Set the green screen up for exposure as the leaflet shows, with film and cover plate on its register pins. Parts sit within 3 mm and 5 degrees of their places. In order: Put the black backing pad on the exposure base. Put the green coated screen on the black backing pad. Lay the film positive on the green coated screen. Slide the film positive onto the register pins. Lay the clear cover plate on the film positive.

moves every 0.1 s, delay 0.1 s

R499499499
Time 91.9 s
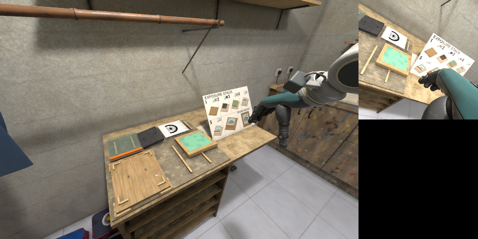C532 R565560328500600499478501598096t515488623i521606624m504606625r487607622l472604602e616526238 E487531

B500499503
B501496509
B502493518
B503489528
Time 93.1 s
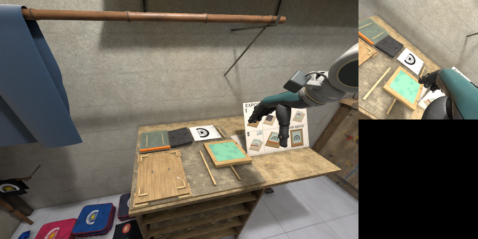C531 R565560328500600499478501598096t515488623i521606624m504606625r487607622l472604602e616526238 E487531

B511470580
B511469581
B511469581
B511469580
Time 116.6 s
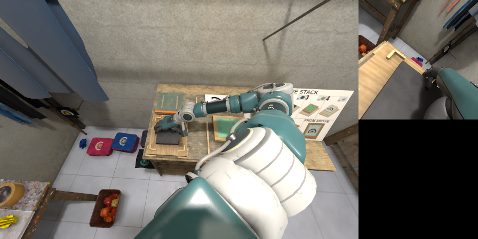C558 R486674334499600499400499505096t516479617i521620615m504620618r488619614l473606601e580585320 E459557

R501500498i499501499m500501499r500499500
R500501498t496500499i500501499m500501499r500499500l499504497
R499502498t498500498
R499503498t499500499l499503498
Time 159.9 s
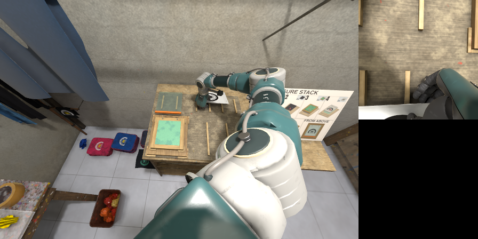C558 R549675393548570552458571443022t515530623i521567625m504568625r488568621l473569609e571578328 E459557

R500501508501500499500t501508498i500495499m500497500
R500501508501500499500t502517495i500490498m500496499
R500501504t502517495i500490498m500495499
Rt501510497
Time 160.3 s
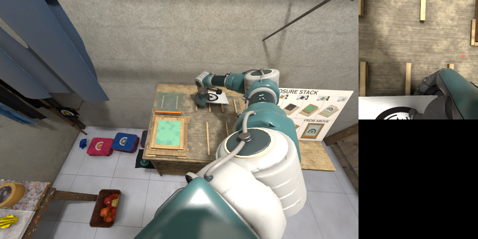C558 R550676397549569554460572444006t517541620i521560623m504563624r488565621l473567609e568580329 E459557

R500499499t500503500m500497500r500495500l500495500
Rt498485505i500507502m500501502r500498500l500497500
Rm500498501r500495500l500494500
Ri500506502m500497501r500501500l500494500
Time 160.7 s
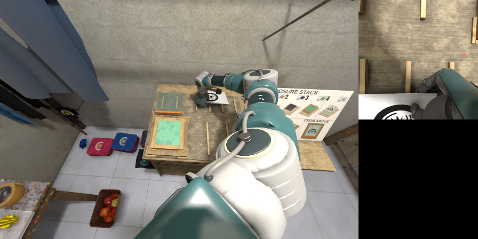C558 R550676397549568554460573444009t516537623i521562624m504561625r487562622l473563609e568580329 E459557

Rm500495500r500501500
Rt500499500m500495500l500494500
Rm500495500l500495500
Rm500495500
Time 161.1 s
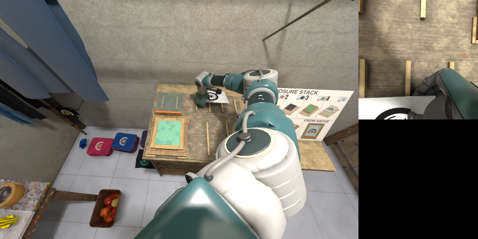C558 R550676397549568554460573444016t515530625i521565626m504556625r487563622l473556610e568580329 E459557

Rt500502500i500498500m500500499l500502500
Rt501510497i500494498m500499498r500499500
Rt502518495i500490497m500497498r500498499l500502500
Rt502521493i500489497m500494498r500497499
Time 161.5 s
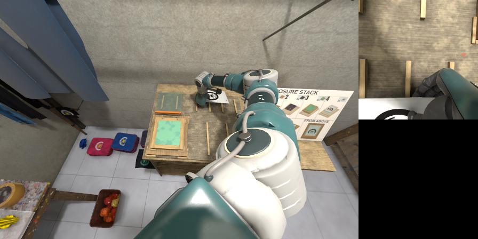C558 R550676397549568554460573444007t516536623i521561625m504554624r487562622l473556610e568580329 E459557

Rt501514495
Rm501490496l500498500
Rt501511495i499495498
Rt501512495m501490495l500498500
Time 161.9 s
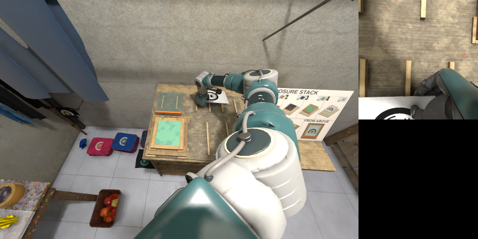C558 R550676397549568554460573444000t516541622i521555624m504554626r487560621l473555610e568580329 E459557

Ri499495498
hold
R500498498500500499500
R499495498502500497500
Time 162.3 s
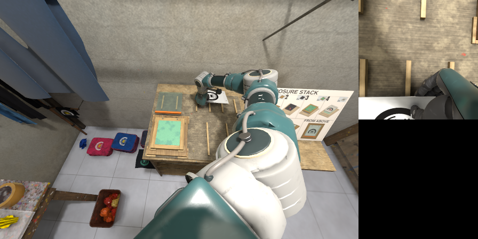C558 R550676397549568554460573444000t515541622i520555623m504554625r487560621l473554610e568580329 E459557

R499491498505500496500
R499488498507500495500
R499487498507500493500
R499487497508499491500
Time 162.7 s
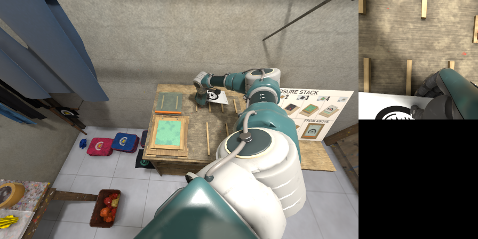C558 R549672397554561559466579449000t516541622i520555623m504552624r487560621l473554610e569578329 E459557

R499485497510499490500
R499480497510499491500
R498477496508499493500
R497475494505500495500
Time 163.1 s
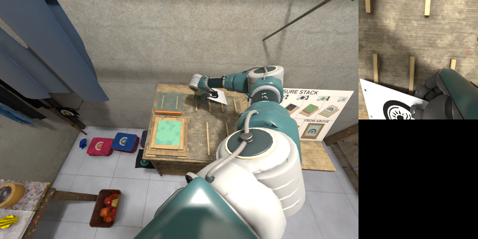C558 R549664396560545567478589460000t516541622i520555623m504550624r487560621l473554610e572575329 E459557

R495474492504500496500t500513495i500494498m500495498l500499500
R492475490
R491476489502500498500
R493482491
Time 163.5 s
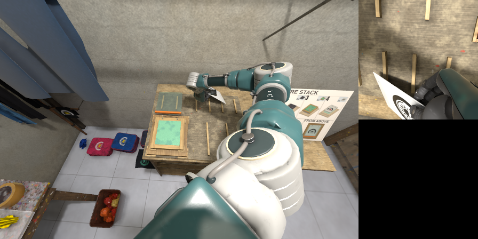C558 R547653394561539569482592464000t517541622i520555623m503550624r487560621l473553610e574571328 E459557

R496490494
R499496497t499514495i500493498
hold
hold
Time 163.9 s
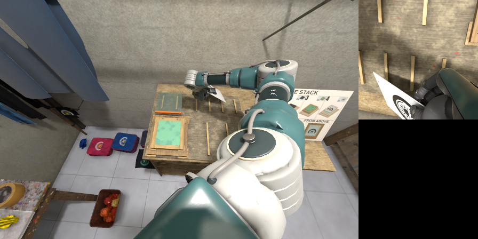C558 R545650392562538569483592465000t516541623i520555624m503550624r487560621l473553610e575571328 E459557

Rt499515494i500492497m501494498l500499500
R499498497500499500500
R495498492501496499500
R491497485502492499500t498516493l500499500
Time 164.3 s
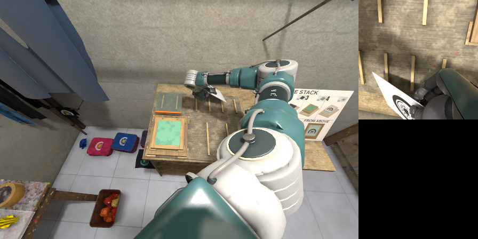C558 R545649391561538570484592465000t516540623i520555624m504550624r487560621l473552610e576570328 E459557

R485496474503487498500
R481495466504482498500
R478496463505479498500
R478497463505478498500
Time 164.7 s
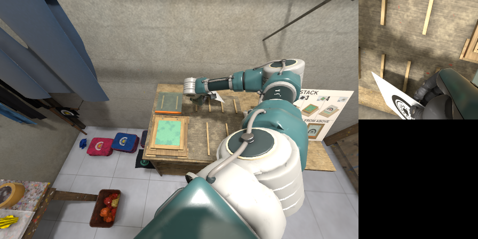C558 R537648381544533583493594467000t516541623i520555624m504550624r487560621l473551610e580568325 E459557

R479498464505479499500
R479499465505479499500
R480500466505479499500
R480501468505479500500
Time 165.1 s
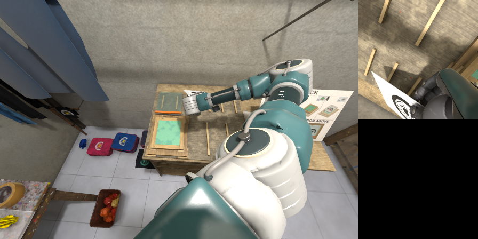C558 R527647366516526595504596473000t516541623i520555624m504550624r487560621l473551610e583568323 E459557

R482502470506479500500
R484502471506478501500
R484502472505478501500
R485503473505479501500
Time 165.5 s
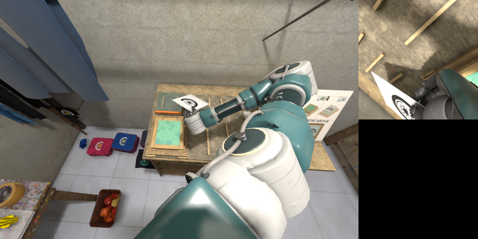C558 R518648354484518597510598483000t516541623i520555624m504550624r487560621l473551610e585569321 E459557

R485504474505479502500e503498498
R484504474504478502500
R483505474504478502500t497516493r500499500
R482507471504479503500
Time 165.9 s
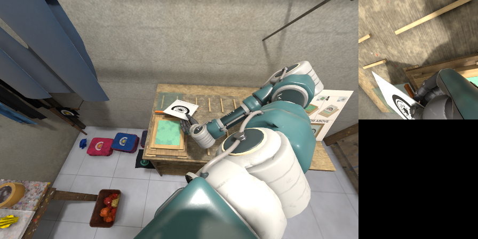C558 R510649342454512588511599493000t516541623i520555624m504550624r487560621l473551610e586569320 E459557

R480508470504482503500
R480509470503486502500
R482512473501492501500
R485514479
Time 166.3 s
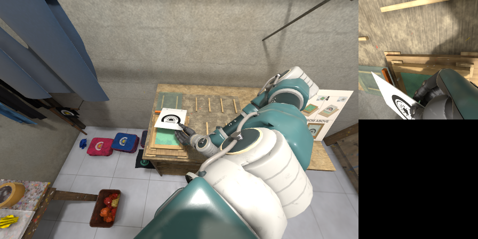C558 R501653330434506575508600500000t516541623i520555624m504550625r487559621l473551610e582576321 E459557

R490510487
R496505494
R499502498
hold
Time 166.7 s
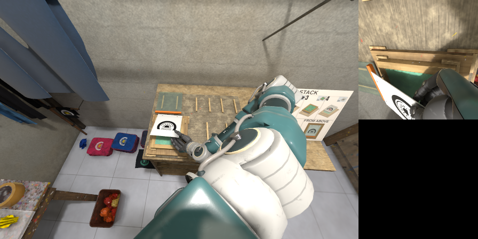C558 R498657325433506574508600500000t516541623i520555624m504550625r487559621l473551610e580581321 E459557

hold
R500499499
hold
hold
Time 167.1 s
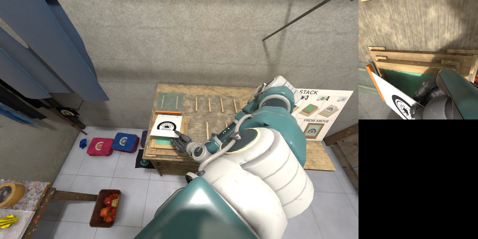C558 R497657325433506574508600500000t516541623i520555624m504550625r487559621l473551610e580581321 E459557

R502500498500498502500
R504501498500496502500
R506502498500496502500
R505502498500497502500
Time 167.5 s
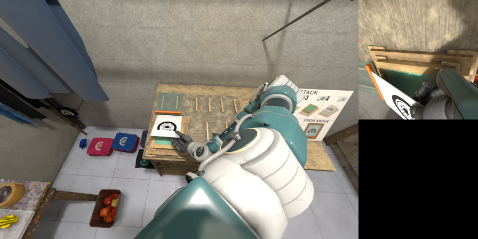C558 R498657325430505572506600500000t516541623i520555624m504550625r487559621l473551610e582579321 E459557

R503503498
R500503499t496516493r500499500
R499502499
hold
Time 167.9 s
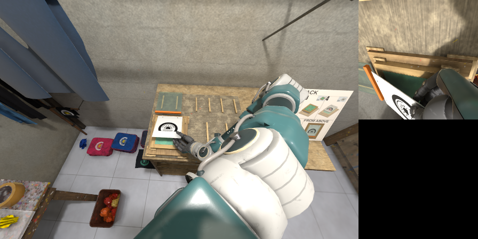C558 R500658325429504570505600499000t515541623i520555624m504550625r487559621l473551610e582579320 E459557

hold
hold
R499501499500499501500
R499503499500499502500
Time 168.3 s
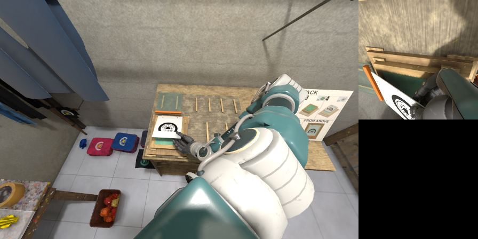C558 R499659325429504570505600499000t515541623i520554624m504550625r487558621l473551610e582579320 E459557

R500504499
R500503498
R500503499
R500504499
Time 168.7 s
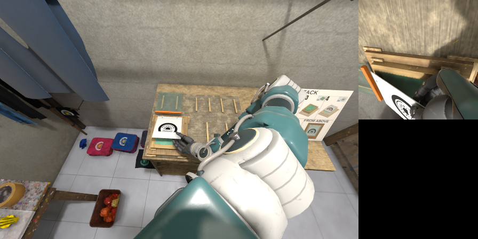C558 R499660325428503570503600499000t515541623i520554624m504550625r487558621l473551610e581580320 E459557

hold
hold
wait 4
R500500500
hold
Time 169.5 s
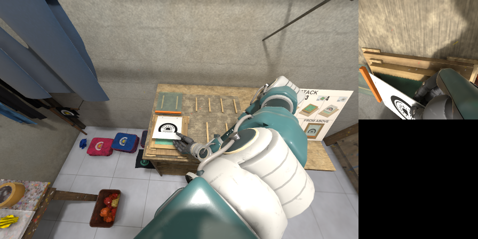C558 R500661325428503570503600499000t515541623i520554624m503550625r487558621l473551610e581581320 E459557

hold
hold
R500500498
hold
R500500497
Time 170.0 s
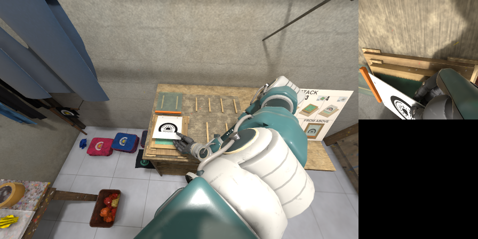C558 R500661325428503570503600499000t515541623i520554624m503550625r487558621l473551610e581581320 E459557

hold
hold
hold
R499500498496501500500
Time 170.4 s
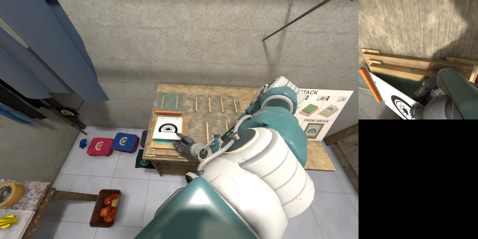C558 R500661324428503570503600499000t515541623i520554624m503550625r487558621l473551610e581581320 E459557

R499499499492501501500
R499499500490500501500
R500499500490499500500
R499499499490499500500
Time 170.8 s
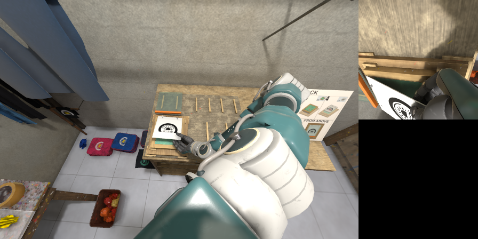C558 R500662324429512569502599485000t515541623i520554624m503551625r487558621l473551610e583577320 E459557

R499500499490500501500
R499500500491500501500
R500500500491500501500
hold
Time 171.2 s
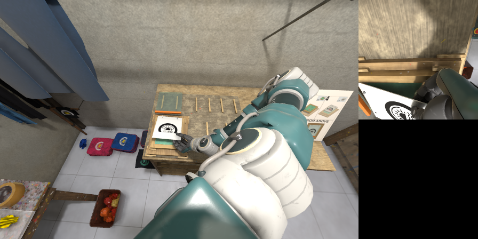C558 R499662324428521567501596471000t514541623i520553623m503552625r487558621l473551610e585572320 E459557

hold
hold
R499500500499499498500
R500500500498499496500t499515494m501491496
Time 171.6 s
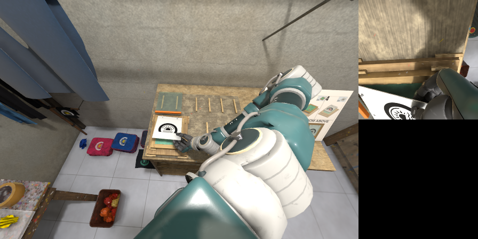C558 R499663325428523566502595470000t514541623i520553623m503552625r487558621l473551610e585571320 E459557

R500499500499499495500
R500499500499498495500
R500499500499498495500
R499499499499499496500
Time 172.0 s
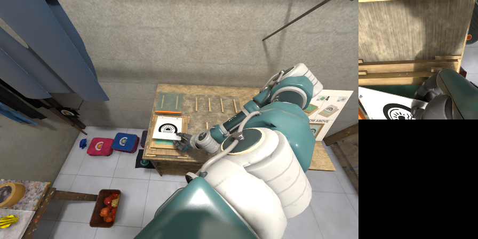C558 R500663325428529563510594468000t514541623i520553623m503552626r487558621l473551610e585570321 E459557

R499499499499499497500
hold
R500500499
hold
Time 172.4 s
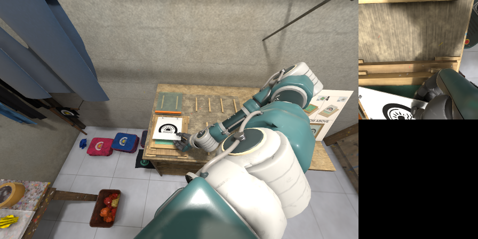C558 R500663325428532562513594467000t514541623i520553623m503552626r487558621l473551610e585570321 E459557

Rt500511496i500496499m501493497
R499499500498501501500t500504499i500498500m501498499
R499498501496501502500t500499500i500501500m500501500r500501500l500501500
R499497502496501503500t500499500m500501500r500502500l500502500
R499497502496501503500t500498500i500502500m500502500r500503500l500503500
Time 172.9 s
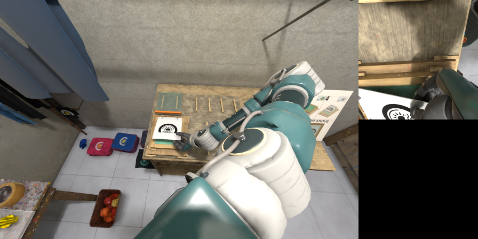C558 R500662325428533562510592463000t514539623i520555624m503553626r487559621l472552610e586568321 E459557

R499497502496500503500t500498500i500503500r500503500
R499497501496501502500t500496500i500504500m500504499r500504500l501503500
R495498499496506498500t500498500i500502500r500501500l501503500
R490500496496511493500i500499500r500499500l500503500
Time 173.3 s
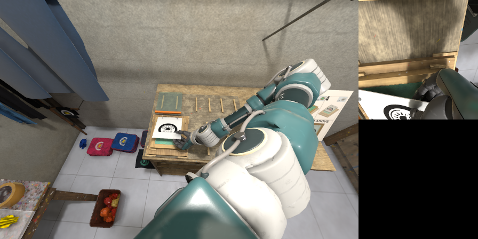C558 R499661326430535562507590457007t514536623i520558624m503557625r487563621l473556610e586567321 E459557

R488500496496513490500r500497500l500502500
R489500496496513490500t500498500i500501500m500503500r500499500l500503500e478514513
R490500495496514490500t501495500i500505501m500507500r500503501l499510499
R491501495495514490500t501495501i500506501m501506500l501506499
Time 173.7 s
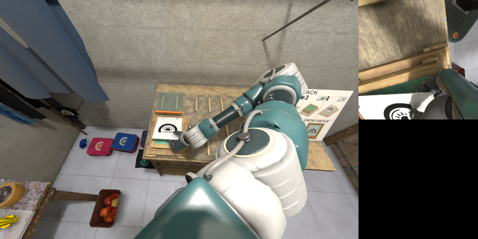C558 R495662325450548572511586450011t514534623i520559624m503561625r487562621l473561610e577574326 E459557

R491501495494514491500t501496501l500505499
R491500497494513492500t500496500i500504500m501502500r500503500l500505500
R492500497493513492500t500496500i500505500m500503500r500504500l500507500
R492501497491513492500t500497500i501503500m500502500r500502500l500505500
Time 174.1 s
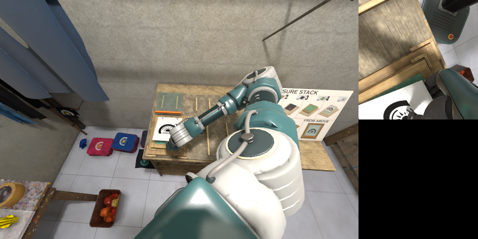C558 R493663324471561574512579440022t515528624i520565625m504565625r487566621l473570609e567579330 E459557

R492501497490513493500t500496500i500504500m500504500r500504500l500504500
R493501497490513494500l499501500
R494502497490512494500m500502500r500502500l499499500
R494502497490512493500t500497500i500504501m500503500r500503500l500501500
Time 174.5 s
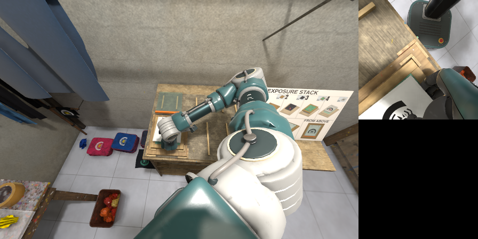C558 R491664323492574567506568427029t515525624i521569625m504569625r487570622l472573609e560582333 E459557

R494503496489511493500i500503500
R495503496489510494500i500502500
R497502495491508497500
R498501494494505499500t501498500i500501500m500502500r500502500l500502500
